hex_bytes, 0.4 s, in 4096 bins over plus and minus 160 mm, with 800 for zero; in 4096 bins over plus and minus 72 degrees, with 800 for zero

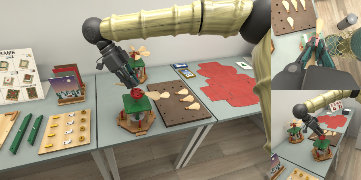R -14 336 434, 53 83 -16, -29 0 -96, 11. Camera 575, 0 66 75, 100 0 0

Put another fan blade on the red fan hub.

7D78048417F97E57FBEC9
